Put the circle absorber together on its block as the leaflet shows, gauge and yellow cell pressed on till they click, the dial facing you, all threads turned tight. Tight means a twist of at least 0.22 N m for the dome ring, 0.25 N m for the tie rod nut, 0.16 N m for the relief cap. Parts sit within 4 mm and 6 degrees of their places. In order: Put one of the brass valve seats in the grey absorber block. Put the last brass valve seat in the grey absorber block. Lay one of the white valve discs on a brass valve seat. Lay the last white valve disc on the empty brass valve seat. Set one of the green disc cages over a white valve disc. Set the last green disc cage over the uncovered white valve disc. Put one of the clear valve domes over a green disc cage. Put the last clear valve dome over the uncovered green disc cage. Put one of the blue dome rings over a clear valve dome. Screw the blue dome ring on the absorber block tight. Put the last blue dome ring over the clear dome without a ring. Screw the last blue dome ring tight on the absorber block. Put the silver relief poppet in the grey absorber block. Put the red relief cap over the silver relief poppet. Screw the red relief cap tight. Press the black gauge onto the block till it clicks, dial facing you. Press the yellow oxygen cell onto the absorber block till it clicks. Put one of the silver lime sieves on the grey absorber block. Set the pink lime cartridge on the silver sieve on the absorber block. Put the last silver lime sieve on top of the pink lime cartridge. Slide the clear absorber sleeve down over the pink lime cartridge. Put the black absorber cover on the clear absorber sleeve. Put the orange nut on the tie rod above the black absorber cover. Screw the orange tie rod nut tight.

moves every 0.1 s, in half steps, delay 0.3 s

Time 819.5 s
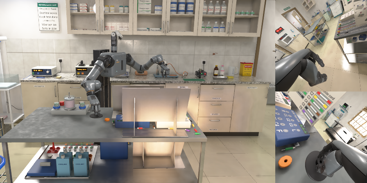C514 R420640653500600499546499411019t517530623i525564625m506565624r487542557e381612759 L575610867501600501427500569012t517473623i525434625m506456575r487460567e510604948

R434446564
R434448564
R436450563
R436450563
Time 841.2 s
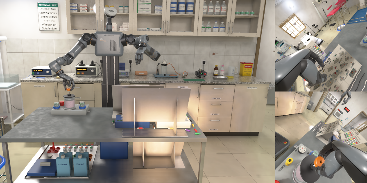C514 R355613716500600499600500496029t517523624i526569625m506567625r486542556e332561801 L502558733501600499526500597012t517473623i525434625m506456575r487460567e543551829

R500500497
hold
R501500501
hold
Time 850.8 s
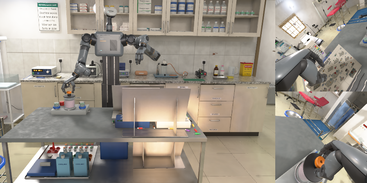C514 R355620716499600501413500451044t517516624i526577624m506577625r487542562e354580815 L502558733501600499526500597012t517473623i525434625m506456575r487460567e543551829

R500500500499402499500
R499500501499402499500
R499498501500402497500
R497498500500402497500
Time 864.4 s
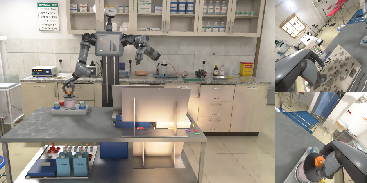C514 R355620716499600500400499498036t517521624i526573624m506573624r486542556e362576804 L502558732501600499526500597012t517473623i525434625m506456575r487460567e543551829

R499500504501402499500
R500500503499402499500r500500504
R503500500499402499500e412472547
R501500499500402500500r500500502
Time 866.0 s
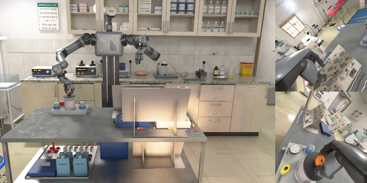C514 R354620716499600499595501469035t517522624i526574625m506573624r487541566e318548804 L502558733501600499526500597012t517473623i525434625m506456575r487460567e543551829

R501498501500506500500t500505499i500497500m500498499r500500499
R500498500500528500500t501510498i500495499m500494499r500500497
R500500500501566501500t501509498m500495499
R500500500501590501500t501509498i500496499m500495499r500500497e464506569
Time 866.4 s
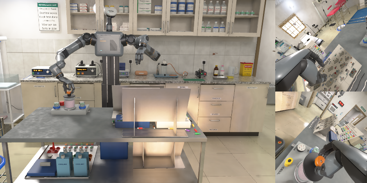C514 R355620716500600499598500481033t517523624i526573625m506572624r487541566e320548801 L502558733501600499526500597012t517473623i525434625m506456575r487460567e543551829

R500500503500592500500t501510498i500495500m500495499r500500497e481526572
R501500501499588499500t501511497i500494499m500494498
R501500501499588499500t501512497m500493498r500500497e516552557
R503500500497590500500
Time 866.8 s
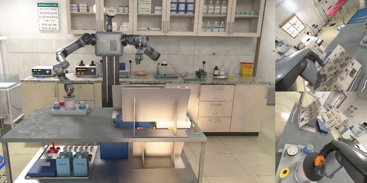C514 R355620716499600501572502430031t517525623i526572624m506571624r487541562e314551814 L503558733501600499526500597012t517473623i525434625m506456575r487460567e543551829

R501498499499594501500r500501497
R501498499500600500500
R501498499500604500500
R500498500500606503500r500501498
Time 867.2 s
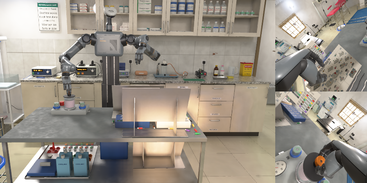C514 R355620716500600500511500401030t516525623i526572624m506571624r487541559e322564824 L502558733501600499526500597012t517473623i525434625m506456575r487460567e543551829

R499498499500606503500
R500498497501606501500e591526445
R499498499501604501500
R499498499501606501500
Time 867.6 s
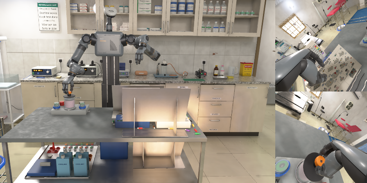C514 R355620716501600500437500423030t516525623i526571624m506570624r487542557e341577821 L502558733501600499526500597012t517473623i525434625m506456575r487460567e543551829

R500500500503606500500e583482419
R500498500504602501500
R500498500504572501500e546470438
R501498501501530501500t503513497
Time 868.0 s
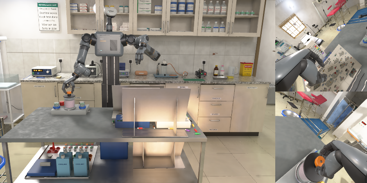C514 R355621716501600499402501481030t516524623i526571624m506570624r486542556e356578811 L503558733501600499526500597012t517473623i525434625m506456575r487460567e543551829

hold
hold
R500498500503498500500t503512498i500496500m500495499
R500498500503496500500t501505499i500498500m500498499
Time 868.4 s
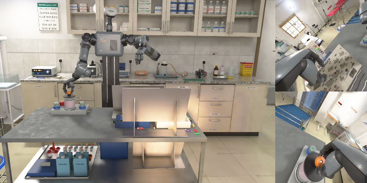C514 R355620716500600499403500524030t516524623i526571624m506570624r486542556e366574799 L503558732501600499526500597012t517473623i525434625m506456575r487460567e543551829

R500498500500494500500t499500500i500500499m500501500
R500498500500492500500t499499500i500501500
R499498501500492500500t499498500i500501500m500502500
R499500501500488500500t500498500i500502500m500502500
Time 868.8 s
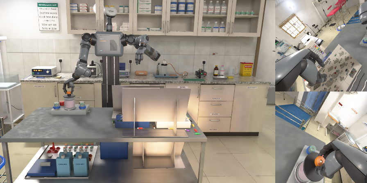C514 R355620716499600500402499521032t517524623i526572624m506571624r486542556e365574799 L503558732501600499526500597012t517473623i525434625m506456575r487460567e543551829

R500502500500456500500t500496500i500504500m500504500
R501502501500420500500t500494500m500504500r500499504
R499500504500404500500t501496500r500498506
R499500504499402499500r500498507e413506568
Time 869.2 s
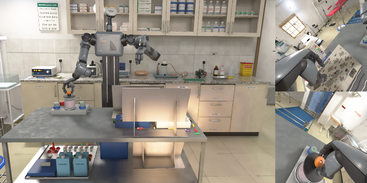C514 R355620715499600500400499503037t516521623i526574624m506574625r486542556e362575803 L503558732501600499526500597012t517473623i525434625m506456575r487460567e543551829

R499500504499404499500m500501500r500499506
R500500503500402500500r500500504
R500500500500402500500i500501500e413470546
R500500500500402497500r500500501
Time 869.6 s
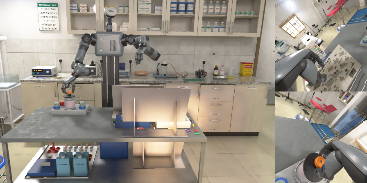C514 R355620716499600500423500436043t517517623i526576624m506577625r487540564e344577817 L502558733501600499526500597012t517473623i525434625m506456575r487460567e543551829

R500500500500402497500r500500501
R499498501499404499500
R499498501499404499500
R499498499500406497500t500502500i500498500m500498500
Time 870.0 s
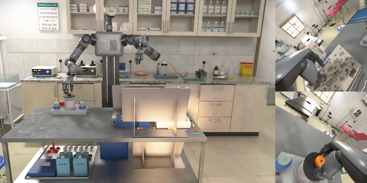C514 R355621716499600501488501401044t517517623i526577624m506577625r487540566e326569824 L502558733501600499526500597012t517473623i525434625m506456575r487460567e543551829

R497498497500410497500t500505500i500496500m500495500
R496498496500414497500i500496500
R496496496501414499500t500504500i500496500m500495500
R500496497501410499500t500504500i500496500m500495500
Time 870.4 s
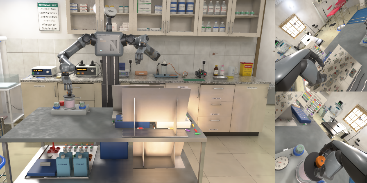C514 R355621716498600500548501413042t517518623i526576624m506576625r487540567e316556820 L502558733501600499526500597012t517473623i525434625m506456575r487460567e543551829

R503496500500430497500i500501500m500495500
Rt500504500m500501500
Rt500501500i500499500m500499500
R500496503500506500500t500506499i500496500m500496499r500500498
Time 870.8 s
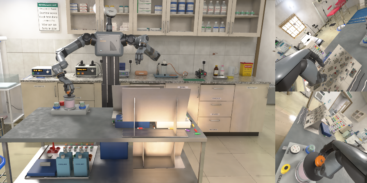C514 R355621716499600500592501460032t517523624i526572624m506570625r487540567e316548808 L502558733501600499526500597012t517473623i525434625m506456575r487460567e543551829

R501498501500528500500t501510497i499493499m500493497r500500497
R500500500500562500500t501512497m500492497
R500500503500582500500t502513497i499493499m500492498r500500497e482520562
R500498503499586499500r500500497e498540564
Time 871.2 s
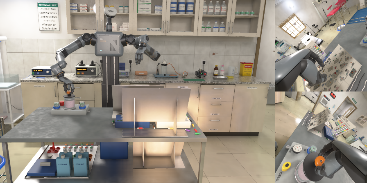C514 R355620716499600500591501458030t516524623i526571625m506570625r487540565e316548807 L502558733501600499526500597012t517473623i525434625m506456575r487460567e543551829

R501498501499588499500r500500497
R504498501499590499500r500500497
R503498500499596499500
R503498500499598501500r500501497
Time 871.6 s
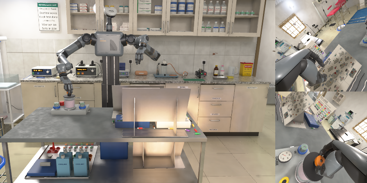C514 R355621716499600501548501412029t516525623i526571625m506569625r487540561e315554819 L502558733501600499526500597012t517473623i525434625m506456575r487460567e543551829

R503498500499598501500
R501498499499598501500
R501498499500598500500r500501499
R501498499500598500500
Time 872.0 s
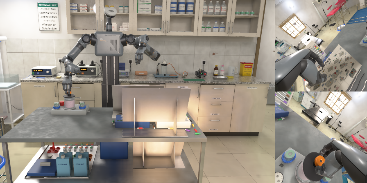C514 R355621716500600500477500403029t516525623i526571625m506568625r487541558e329570824 L502558733501600499526500597012t517473623i525434625m506456575r487460567e543551829

R501498499499598501500e584520446
R500498497500598503500
R500498497501598501500
R500498497500598500500e575480425
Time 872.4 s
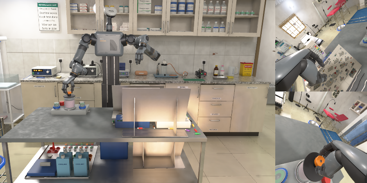C514 R355621716500600500418500443029t517525623i526571625m506568625r487542557e347578817 L502558733501600499526500597012t517473623i525434625m506456575r487460567e543551829

R501498499500588500500
R501498499501554501500
hold
hold
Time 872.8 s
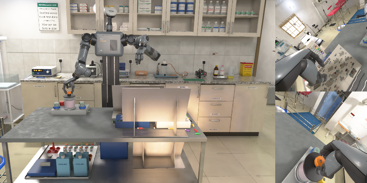C514 R355621716500600500401500510029t516524623i526570625m506568625r487542557e363575802 L503558733501600499526500597012t517473623i525434625m506456575r487460567e543551829

hold
Rt503509498i500497499m500496498r500501499
hold
R499496499i500496499
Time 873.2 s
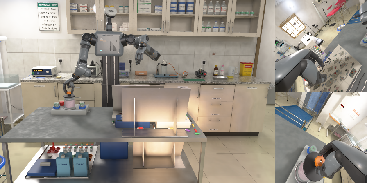C514 R355621716500600501402499518029t516524623i526570625m506568625r487542557e365574800 L502558733501600499526500597012t517473623i525434625m506456575r487460567e543551829

Rt503510498
Rt503511498i500494499m500494498
Rt503513497
hold
Rt502512498
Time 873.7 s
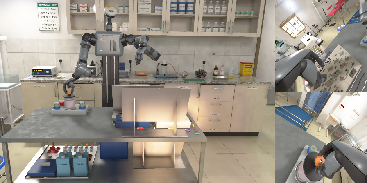C514 R355621716500600501402500518029t517524623i526571625m506568624r486543556e365574800 L502558733501600499526500597012t517473623i525434625m506456575r487460567e543551829

Rt501506499i500497499m500497499
R499496499497496500500t500499500i500501500m500501500
R499496499499494499500
R499496499500494500500t500498500i500502500m500502500
R500498500500494500500t500498500i500502500m500502500
R500500500500492500500t500497500i500504500m500503500
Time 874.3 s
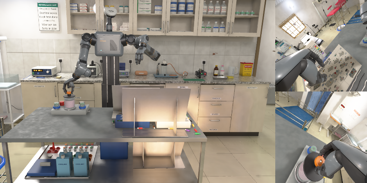C514 R355620716500600500401500516032t517523624i526572625m506570625r486543556e365574801 L502558733501600499526500597012t517473623i525434625m506456575r487460567e543551829

R500500500500468500500t500495500i500504500m500506500r500498504e470510521
R500500500500432500500r500499505
R499502504500410500500m500504500r500499505
R499500504500404500500r500499506e416506568
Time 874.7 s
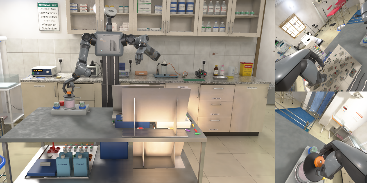C514 R355620716500600500400500508037t516520624i526575625m506573625r486543556e364575801 L503558732501600499526500597012t517473623i525434625m506456575r487460567e543551829

R499500504499402499500
R499500501499402499500r500499504
R500500500500402500500e415470547
R500500500499402499500
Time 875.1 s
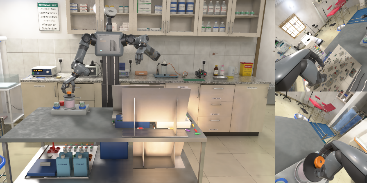C514 R355620716499600501422500437044t516517624i526577625m506577625r487541564e344577817 L502558733501600499526500597012t517473623i525434625m506456575r487460567e543551829

R500500500499402499500
R497498500499402499500
R497498500500404497500
R497498497500406497500
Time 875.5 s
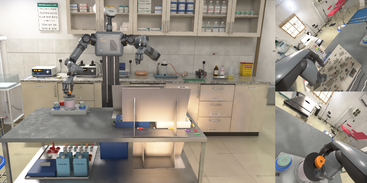C514 R355621716498600501486500401044t516517624i526577625m506578625r487540566e326569824 L502558733501600499526500597012t517473623i525434625m506456575r487460567e543551829

R496498496500410497500t500505500i500495500m500495500
R494496497500414497500
R497496497500414500500t500505500i500495500m500495500
R500496497500410500500t500504500i500500499m500495500
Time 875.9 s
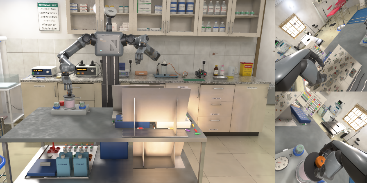C514 R355621716499600500555501416043t516517624i526576625m506577625r487540566e314552817 L502558733501600499526500597012t517473623i525434625m506456575r487460567e543551829

R500494497500418497500t500504500i500501500m500500499
R501494499501454496500t500504500i500501500m500501500
R501496499501490499500t500502499i500499500m500498499
R501498501500504500500t501507498i500496499m500494499r500500498
